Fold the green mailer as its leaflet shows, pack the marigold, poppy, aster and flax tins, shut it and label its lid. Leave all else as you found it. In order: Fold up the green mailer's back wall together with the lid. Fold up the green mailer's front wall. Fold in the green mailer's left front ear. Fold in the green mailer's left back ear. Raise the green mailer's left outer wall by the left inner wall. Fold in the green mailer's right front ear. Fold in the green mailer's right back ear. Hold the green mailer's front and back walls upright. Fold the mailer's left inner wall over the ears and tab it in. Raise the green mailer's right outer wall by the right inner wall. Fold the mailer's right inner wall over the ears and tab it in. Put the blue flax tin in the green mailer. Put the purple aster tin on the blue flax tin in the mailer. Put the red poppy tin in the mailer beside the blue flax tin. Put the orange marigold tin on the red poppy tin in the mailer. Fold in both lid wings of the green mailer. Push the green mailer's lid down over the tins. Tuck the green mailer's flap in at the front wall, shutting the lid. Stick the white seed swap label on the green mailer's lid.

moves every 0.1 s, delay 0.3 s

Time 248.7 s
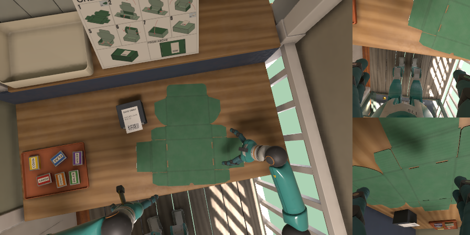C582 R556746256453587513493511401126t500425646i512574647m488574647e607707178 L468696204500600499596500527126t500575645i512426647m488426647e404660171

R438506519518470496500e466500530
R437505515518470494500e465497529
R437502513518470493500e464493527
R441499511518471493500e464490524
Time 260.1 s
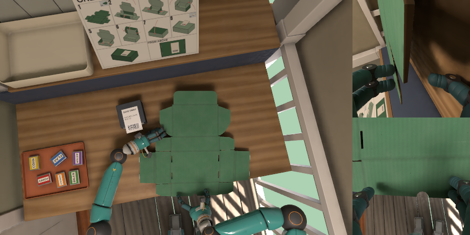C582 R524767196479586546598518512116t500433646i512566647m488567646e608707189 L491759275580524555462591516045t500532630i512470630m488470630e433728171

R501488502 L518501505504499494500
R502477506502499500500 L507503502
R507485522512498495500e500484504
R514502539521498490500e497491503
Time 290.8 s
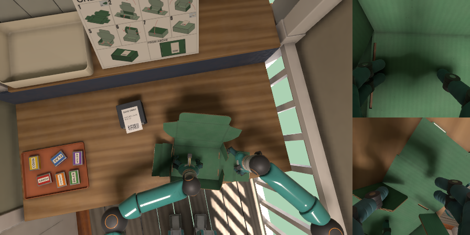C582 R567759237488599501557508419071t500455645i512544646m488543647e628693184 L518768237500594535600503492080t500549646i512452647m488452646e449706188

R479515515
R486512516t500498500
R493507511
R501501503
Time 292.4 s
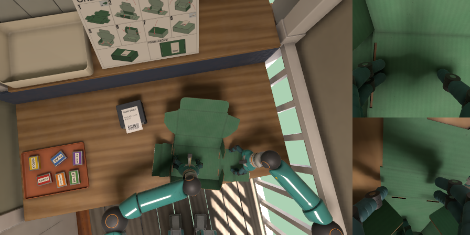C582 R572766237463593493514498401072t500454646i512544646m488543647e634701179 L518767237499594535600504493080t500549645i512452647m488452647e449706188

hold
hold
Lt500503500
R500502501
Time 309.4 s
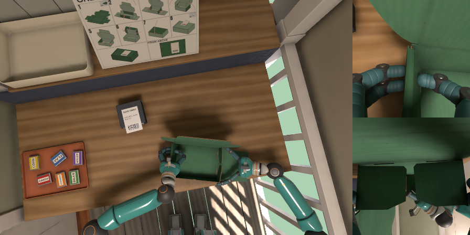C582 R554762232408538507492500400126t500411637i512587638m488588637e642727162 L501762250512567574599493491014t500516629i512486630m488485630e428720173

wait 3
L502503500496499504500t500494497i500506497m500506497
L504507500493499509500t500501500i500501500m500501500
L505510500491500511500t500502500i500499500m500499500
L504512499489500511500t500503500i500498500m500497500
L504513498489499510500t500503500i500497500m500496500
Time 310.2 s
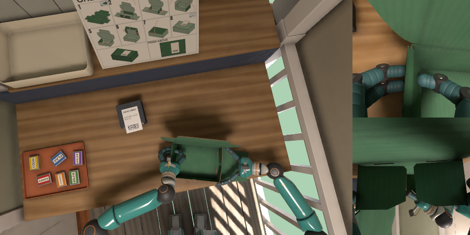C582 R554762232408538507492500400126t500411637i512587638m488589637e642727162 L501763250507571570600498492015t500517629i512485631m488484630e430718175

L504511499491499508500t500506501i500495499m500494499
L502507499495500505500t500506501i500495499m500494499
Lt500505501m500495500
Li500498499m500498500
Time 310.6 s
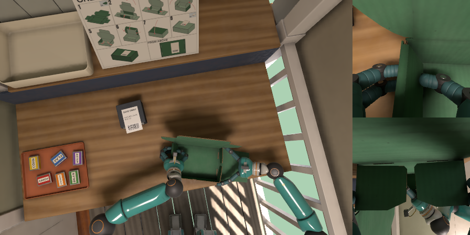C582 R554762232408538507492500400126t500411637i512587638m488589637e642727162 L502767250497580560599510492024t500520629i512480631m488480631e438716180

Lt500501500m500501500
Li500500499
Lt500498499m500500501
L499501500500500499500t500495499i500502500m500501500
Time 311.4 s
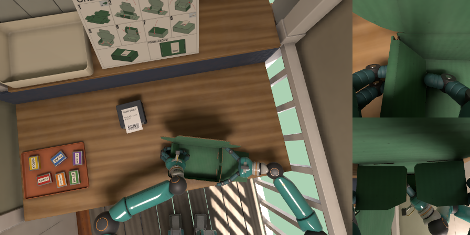C582 R554762232408538507492500400126t500411637i512587638m488589637e642727162 L502768250496581558599511491032t500525629i512475630m488476631e438716181

L498499500500500495500t500495498m500505498
L498499500500500496500i500505498
L498499500499500496500t500493497i500507498m500506498
L498499500499500496500
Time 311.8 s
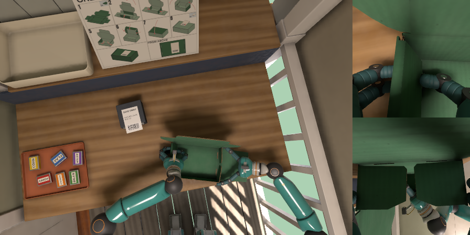C582 R554762232408538507492500400126t500411637i512587638m488589637e642727162 L502768250502582558600504491023t500520628i512479629m488479629e435717179

L498499500500500495500t500492497m500506498
L498499500500500496500i500506498m500506498
Lt500491496i500506498m500507498
Rt500499500i500501499m500501500 Li500507498m500508498
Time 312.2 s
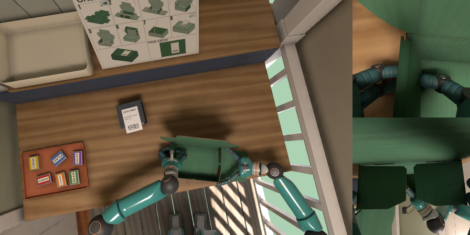C582 R554762232408538507492500400126t500411637i512587638m488588637e642727162 L501767250507582557600497491021t500519628i512481629m488481629e432717177

Rt500501501i500499500m500499501 Lt500491496
Rt500499499i500501499m500501500 Li500508497
Ri500502499m500501499
Lt500490495m500509496
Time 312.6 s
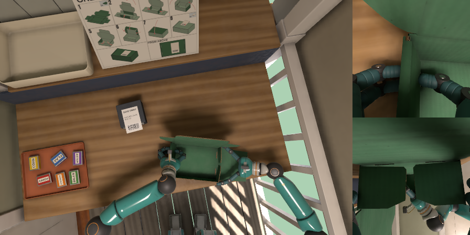C582 R554762232408538507492500400126t500411637i512587638m488588638e642727162 L501767250510582557599494491020t500518629i512482629m488481630e432717177

Lt500488494i500509496m500510496
Lt500487493i500510495m500511495
hold
Li500511495m500512495
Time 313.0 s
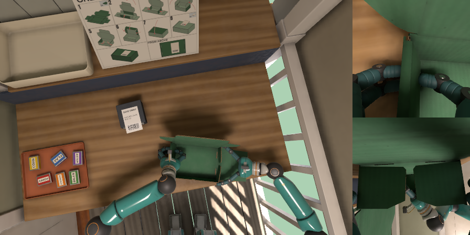C582 R554762232408538507492500400126t500410636i512589637m488589637e642727162 L501767250510582557599494491019t500518629i512482629m488481630e432717177

hold
Rm500499501
hold
hold
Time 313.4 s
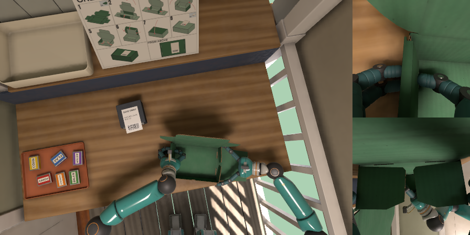C582 R554762232408538507492500400126t500410636i512589637m488590636e642727162 L501767250510582557599494491016t500516629i512483629m488483630e432717177

Rm500498501
hold
hold
Rt500501500m500498501 L501500500499497498500
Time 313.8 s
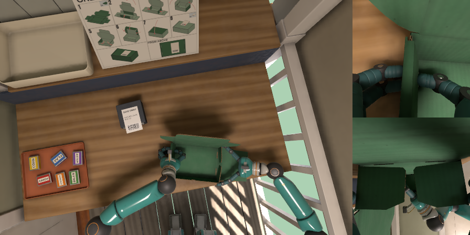C582 R554762232408538507492500400126t500410636i512589637m488590637e642727162 L501767250510582557599494491016t500516628i512484629m488483630e432717176

L502499500497492495500
L503498500496488493500t500490495i500508496m500509496
Rm500497501 L503498502495486492500t500490495m500510495
Rt500502502 L501498503494484491500i500507496m500511494
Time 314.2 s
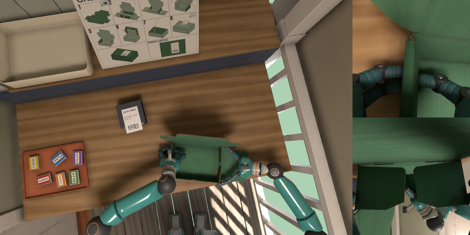C582 R554762232408538507492500400126t500409635i512589637m488590637e642727162 L501767250510582556600492495014t500515628i512485629m488483630e432718177

Rt500503503 L501498503494484490500t500489494i500509496m500515493
Rt500504503 L500498503494483490500i500508496m500516492
Rt500505503m500499501 L500497503494483491500
Rt500506503 L501498502496488494500i500504498m500518490
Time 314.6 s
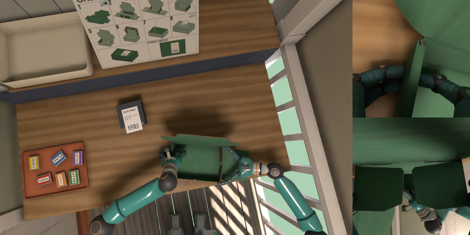C582 R554761232408538507492500400126t500407634i512589637m488588637e642727162 L501767250509586551597480516014t500514628i512486628m488480631e435720177

Rt500506504 L501498502498494497500t500490495i500505498m500518490
Lm500518491
Rt500507505
Rm500499501
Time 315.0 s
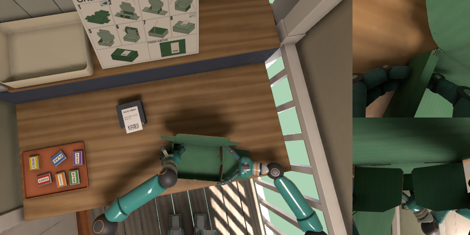C582 R554761233408538508492500400126t500408634i512589637m488589637e642727162 L501767251508588546590473535011t500512628i512490627m488479632e437720178

Rt500507504 L501499501503502501500t500493497i500502500m500516492
Rt500507504 L501498501507506505500t500495498i500501500m500514493
Rt500507504 L500498500510509508500t500497498i500500501m500513493
L500498500511510509500t500498498i500499500m500511494
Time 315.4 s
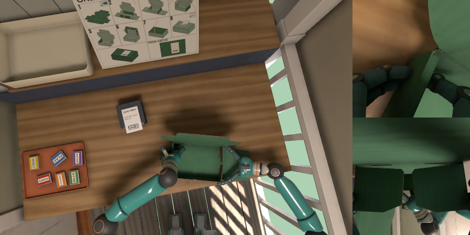C582 R554761233408538508491500400126t500408635i512589637m488589637e642727162 L501767251508588546590474535011t500512629i512490627m488479632e437720178

Rm500498502 L500498499511510509500t500498499
L501498499510510509500m500510496
Rm500497502 L500498499510511509500i500500501m500508497
Rm500496502 L500498499510511509500
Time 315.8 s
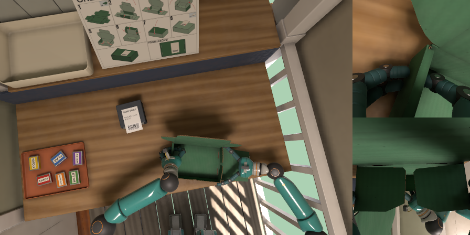C582 R554762232408538508492500400126t500411637i512589637m488590636e642727162 L501766251505580559597483516008t500512629i512490628m488484630e434720177

L500499499509510508500
Rt500502501m500496502 L500500500506506505500t500497499i500501500m500505498
Rt500501500 Lt500498500m500504499
Rt500500499 Lm500503500
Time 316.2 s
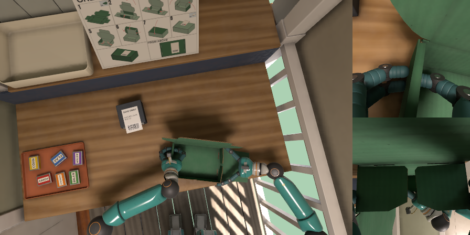C582 R554762232408538507492500400126t500413638i512589637m488590637e642727162 L501765251505573569600493500007t500512629i512489629m488487629e432719175

R500500500t500499500
Rt500499500 L500500500503503503500m500503499
Rt500499500 L500500500505506505500i500502499
R500499501m500498501 L501501500504507507500
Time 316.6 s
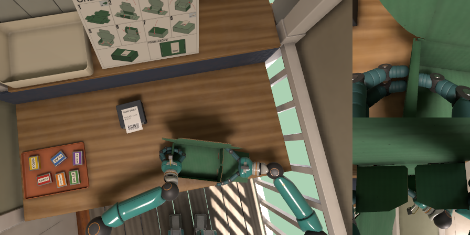C582 R554762232408538507492500400126t500412637i512589637m488588638e642727162 L501765251505570571600497496007t500512630i512489629m488488630e431720175

L501503500503506508500
R500500500t500499500 L501506500502503506500
L501509500500501502500
L501512499t500496498i500504498
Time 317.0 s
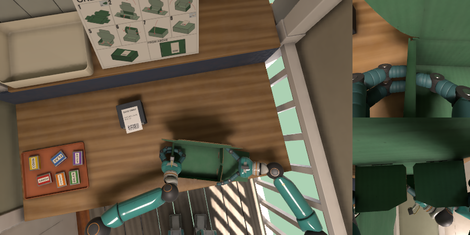C582 R554761232408538507492500400126t500411637i512589637m488588638e642727162 L501766251505567574599507487007t500512630i512488630m488489629e431719175

Rt500501500m500499500 L500517499i500505498
L500523499i500505497
Rt500501500m500501500 L500528499t500496497i500503499m500502500
Rm500501500 L499529499
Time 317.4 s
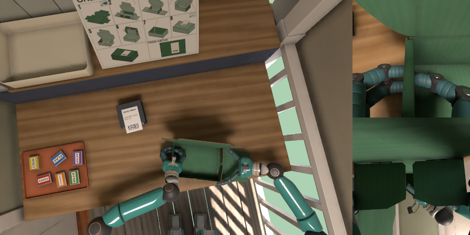C582 R554761232408538507492500400126t500410636i512589637m488587638e642727162 L501767251505567574599508486006t500511630i512488630m488489629e432719175

hold
R500502503 L500502503500500500500
R500501503m500501500
hold
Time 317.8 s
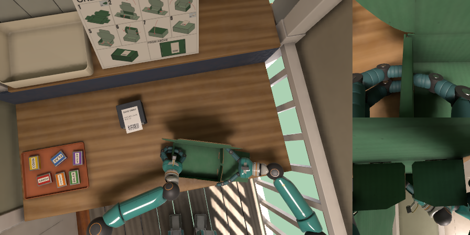C582 R554762232408538507492500400126t500409635i512589637m488588638e641727162 L502768250505572569599507485006t500510628i512486630m488488630e432719176

hold
Rm500499500
L498502499504499500500t500498499i500502499m500502499
L497503498508499500500t500499500i500501500m500501500
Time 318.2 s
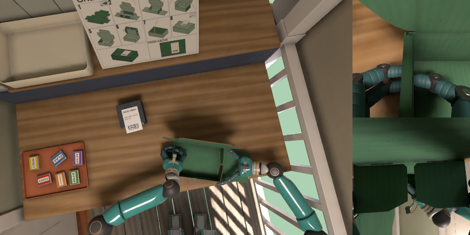C582 R554762232408538507492500400126t500410636i512589637m488590637e642727162 L502768252505571570599507485006t500510628i512487630m488488630e433719177

L496503497509499500500t500501500i500499500m500499500
L496502497t500503500i500497500m500497500
L496501498t500504500i500496500m500496500
L496500500503499499500t500504500i500496500m500496500
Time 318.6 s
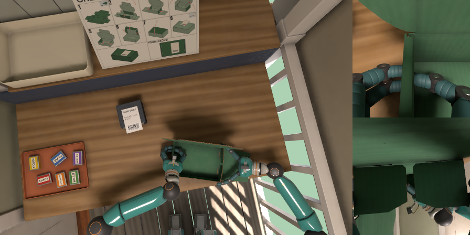C582 R554762232408538507492500400126t500410636i512589637m488589637e642727162 L502767251505567574599509486007t500511629i512486631m488488631e432720175

L497500500503498497500t500504500i500498500
L498498500502497496500t500503500m500498500
L498497500501497495500t500503500
L499497500500497495500
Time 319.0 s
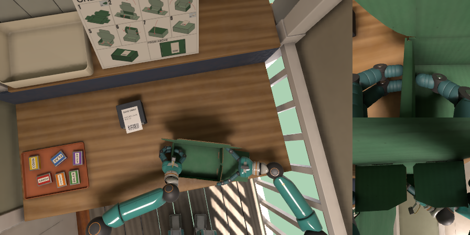C582 R554762232408538507492500400126t500410636i512589637m488589637e642727162 L501766251504565576599507488016t500516629i512482631m488484631e431720175

L499497500500498496500
hold
L500500500
hold
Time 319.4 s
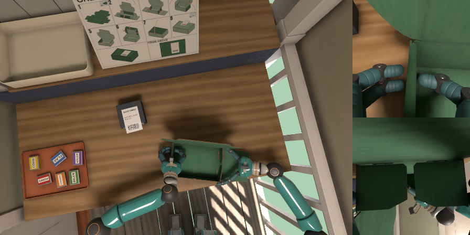C582 R554762232408538507492500400126t500410636i512589637m488589637e642727162 L500765251505565576600501492019t500518629i512482631m488483631e430721174

hold
Rt500493494i500507495m500507495 Lt500495501i500505500m500505500
Rt500488489i500513491m500513491
R500500500t500489491i500512492m500512492 L500500500t500495500i500505500m500505500
Lt500496500i500505500m500505500
Li500505500m500505500
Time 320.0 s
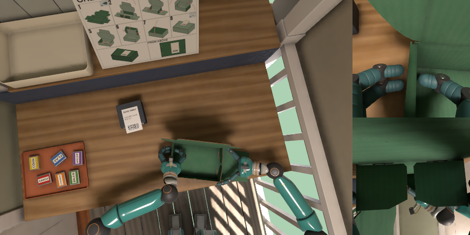C582 R554762232408538507492500400126t500407633i512592635m488592635e642727162 L500765251506565576600500492015t500516630i512484631m488485631e430721174

Lt500502500i500505500m500500499
Lt500497497i500503498m500503498
Lt500491493i500506495m500507495
Lt500486491i500509493m500511494
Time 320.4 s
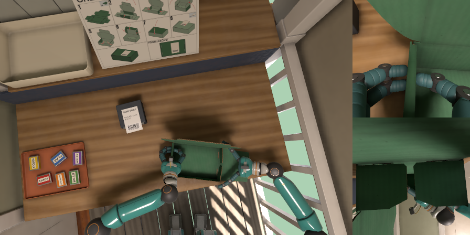C582 R554762232408538507492500400126t500398626i512601629m488600630e642727162 L500765251506565576600500492007t500513630i512489631m488489632e430721174

hold
Li500510495m500510495
hold
hold
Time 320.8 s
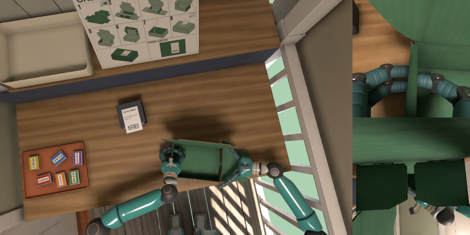C582 R554762232408538507492500400126t500398626i512601629m488600630e642727162 L500765251506565576600500492004t500512628i512490630m488490629e430721174

R500499500
R502499499499500496500
R506501499498500486500
R509502499498501478500
R511502499498501476500
R516496498497501474500
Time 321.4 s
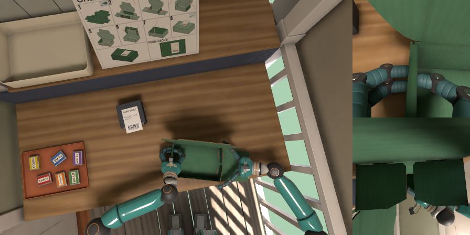C582 R555762232412546506492499400126t500398626i512601629m488600630e643723163 L500765251506565576600500492004t500512629i512491630m488490630e430721174

R527479497497501471500
R530470496497500474500
R518481497498500485500
R505496499
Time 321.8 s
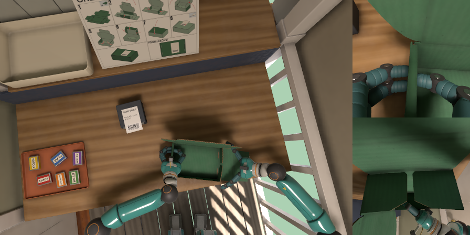C582 R562761232432573506491500400126t500398626i512601629m488600630e646704169 L500765251506565576600500492004t500512629i512491630m488490630e430721174

hold
hold
hold
hold
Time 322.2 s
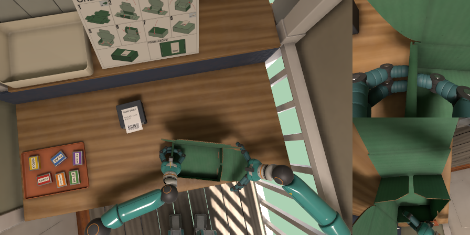C582 R569755231448585505490500400126t500398626i512601629m488600630e647697169 L500765251506565576600500492004t500512629i512491630m488490630e430721174

R499499500 L499499500
hold
L500499500
hold
hold
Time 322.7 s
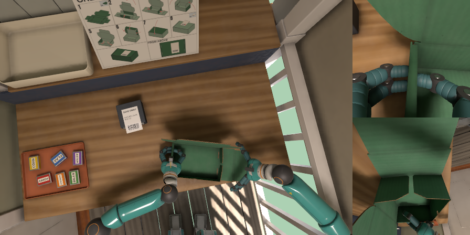C582 R569754231447585505490500400126t500398626i512601629m488600630e647697170 L500765251506565576600500492004t500512629i512491630m488490630e430721174

hold
Rt500502502i500498502m500499501
Rt500510509i500490508m500491507
Rt500519515i500480514m500481513
Rt500523516i500476515m500477515
Rt500518511i500481510m500482510
hold
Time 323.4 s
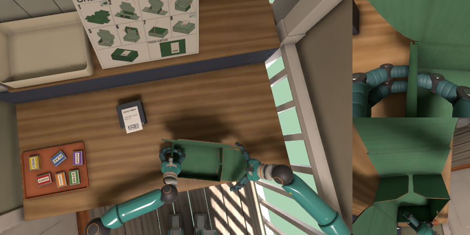C582 R569754231447585505490500400126t500404631i512596634m488596634e647697170 L500765251506565576600501492004t500512629i512491630m488490630e430721174

Rm500495502
Ri500499501
Rt500503501i500496501m500496501
R502501500502494499500t500511500i500488500m500488500
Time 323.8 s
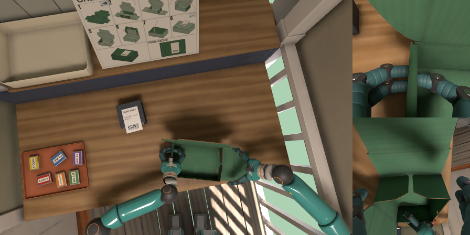C582 R569754231447585505490500400126t500425645i512574646m488575646e647697170 L500765251506565576600501492004t500512629i512491630m488490630e430721174

R505501500505488497500t500512500i500488500m500487500
R507501500506485497500t500510499i500490499m500489499
R507500500507484497500t500507500i500489500m500489500
R507501499507484496500t500506500i500488500m500488500
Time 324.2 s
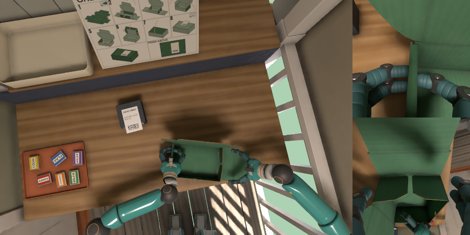C582 R570755231449586503502505400109t500436646i512562647m488562647e646697170 L500765251506565576600500492004t500512629i512491630m488490630e430721174

R507501499507485496500t500506500i500488500m500487500
R507501499506485496500t500506500i500488498m500488497
R507501500506484496500t500507500i500488493m500488492
R507501500506484497500t500508500i500487487m500486485
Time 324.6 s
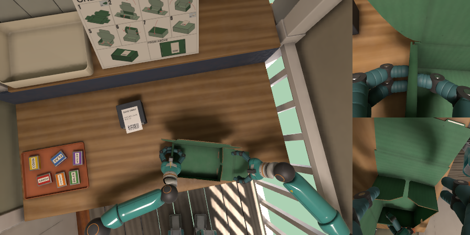C582 R573755230452588500524513404090t500443646i512550647m488550647e646697170 L500765251506565576600500492004t500512629i512491630m488490630e430721174

R507501499507484497500t500509498i500489486m500489487
R507501499507484496500t500510494i500497493m500497493
R507501499506485496500t500510491i500497496m500499498
R507501499506485496500t500511487
